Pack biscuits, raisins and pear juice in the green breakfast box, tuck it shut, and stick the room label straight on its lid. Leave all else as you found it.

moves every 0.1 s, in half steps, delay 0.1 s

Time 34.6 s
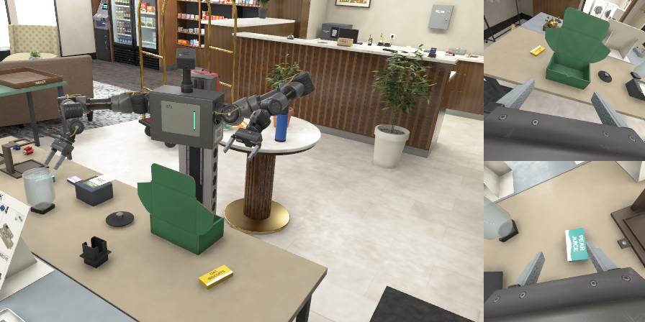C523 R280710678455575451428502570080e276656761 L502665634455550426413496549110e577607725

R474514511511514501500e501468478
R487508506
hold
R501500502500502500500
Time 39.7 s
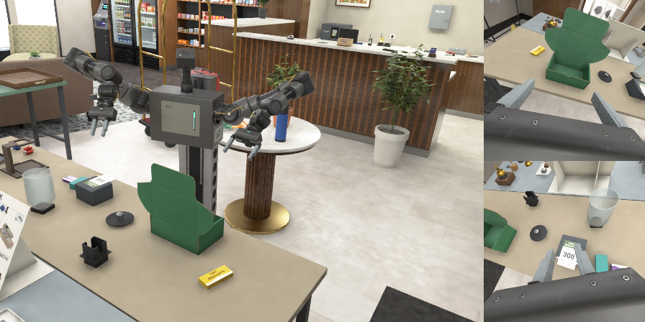C523 R350660659493573432401501512037e305595738 L502665635455550426413496550110e577607725

R489516498500502500505
R475536494499506498511
R456562494499510498500
R447576493501512497504
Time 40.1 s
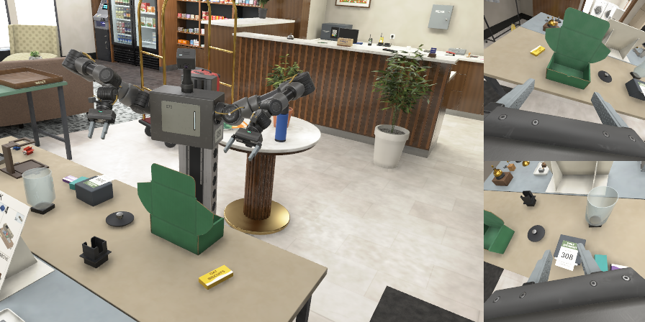C523 R346666658491572432401502515048e302599736 L502665635455550426413496550110e577607725

R442588499501514497500
R442588503499514498512e468556492
R443590511500514500500
R443588518500514500500
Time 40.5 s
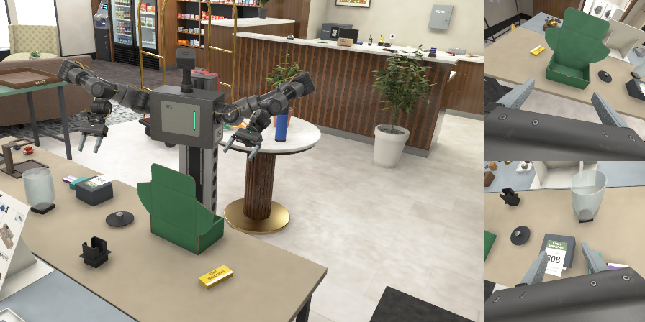C523 R334684659486573433403503524064e296611734 L502665634455550426413496550110e577607725

R445590523503514501500
R446590527503514501500
R452582531503514503500
R459574533503512503500e480542505
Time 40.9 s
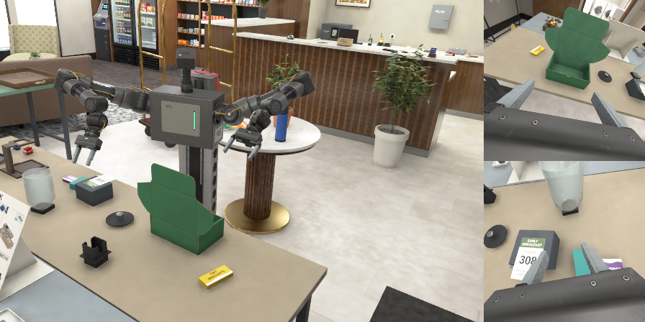C523 R323703665478574437406501534064e290623734 L502665634455550426413496550110e577607725

R469554526501508504500
R477540519501506502500
R489520510
hold
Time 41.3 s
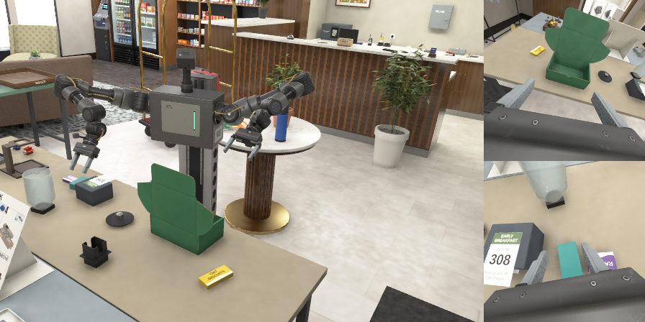C523 R319710668475574438407500538064e287628735 L502665634455550426413496550110e577607725

hold
R500498500
hold
R499508496
R497524492
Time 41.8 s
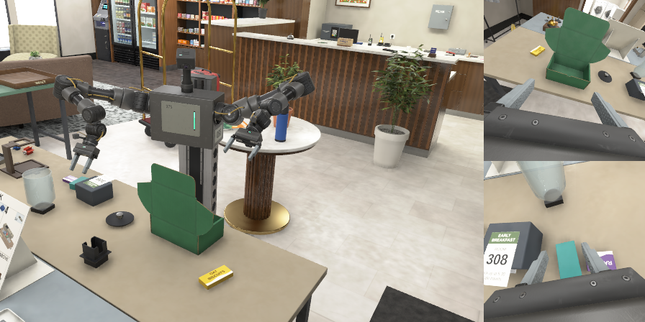C523 R319710668475574438407500538064e287629735 L502665635455550426413496550110e577607725

R496540489
R495550487e492552490
R495552485e491558492
R495544487e492548496
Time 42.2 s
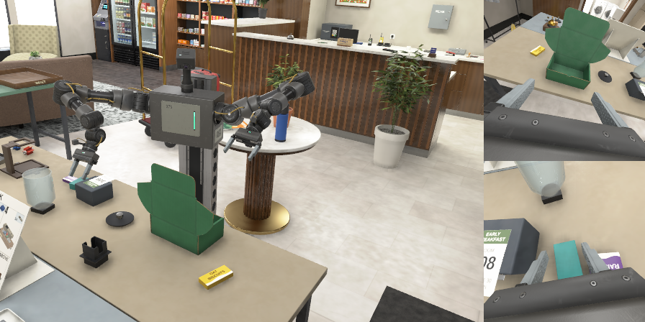C523 R318719665475574438407500538064e286637733 L502665634455550426413496550110e577607725

R496534489500500500500
R497528492
R498520494
hold
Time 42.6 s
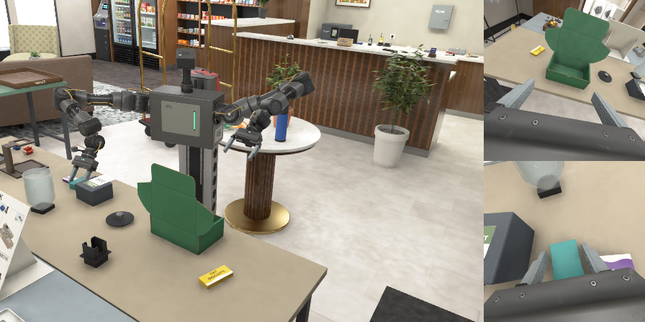C523 R317725663475574438407500538064e286643733 L502665634455550426413496549110e577607725

hold
hold
R501500502500500500474
hold
hold
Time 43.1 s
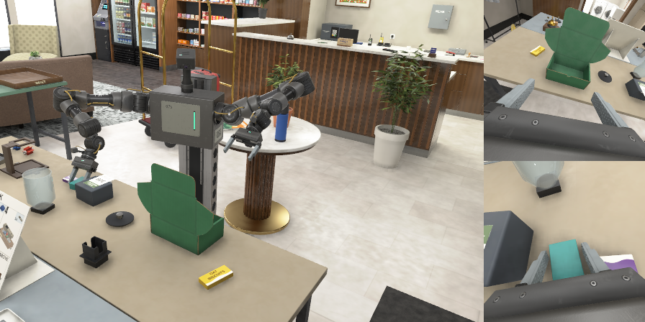C523 R317725663475574438407500538056e285643733 L502665634455550426413496550110e577607725

R500500500
hold
hold
hold
hold
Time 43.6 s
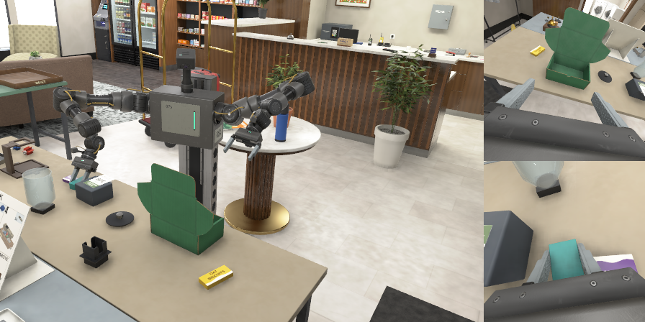C523 R317725663475574438407500538049e285643733 L502665634455550426413496550110e577607725

R500478500
R500454500
R500430500
R501420502
R500406500
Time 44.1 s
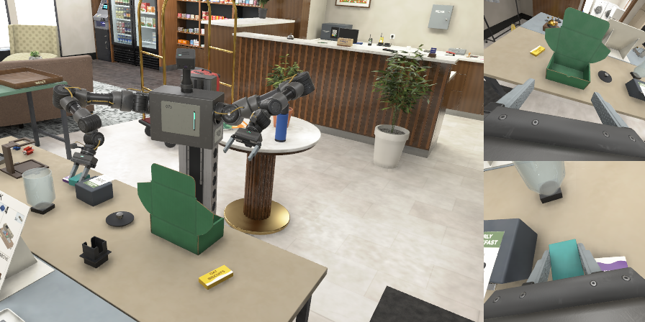C523 R317714663475574438407500538049e286635735 L502665634455550426413496549110e577607725

R499394498e511426520
R499386498e513420525
R500382500
R502384499
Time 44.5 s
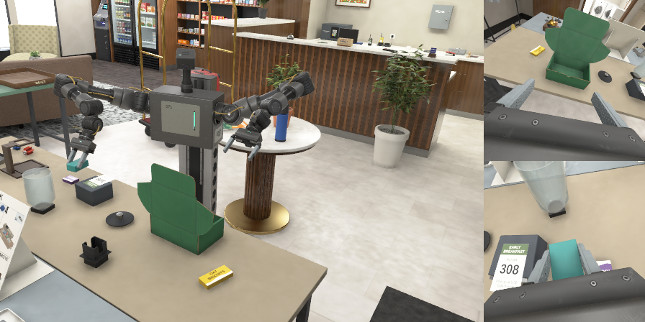C523 R317693663475574438407500538049e288621739 L502665634455550426413496549110e577607725

R502384499e521420537
R500390500e524422538
R500396500e521436535
R500420500e515460525
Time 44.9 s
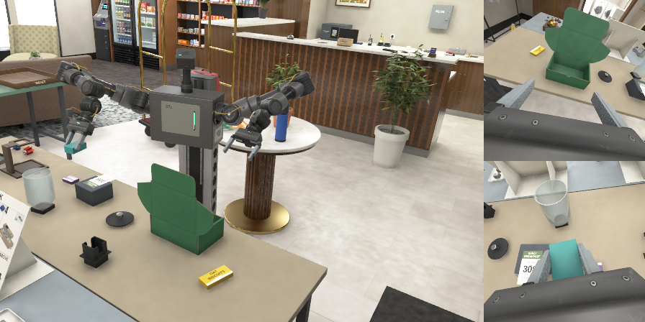C523 R317671663475574438407500538049e292608747 L502665634455550426413496550110e577607725

R499446498e514468516
R499474498e510478511
hold
hold
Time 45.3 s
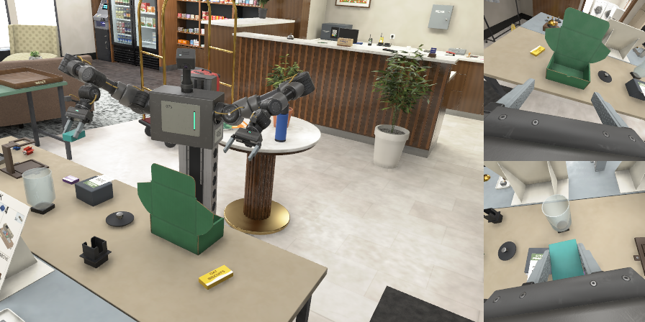C523 R317664663475574438407500538049e294603749 L502665634455550426413496549110e577607725

hold
R500496500 L500496500
R500486500e498488501 L500488500e500488500
R500470500e498472501 L500472500e502472499
R501456502e498458501 L500458500e502458499
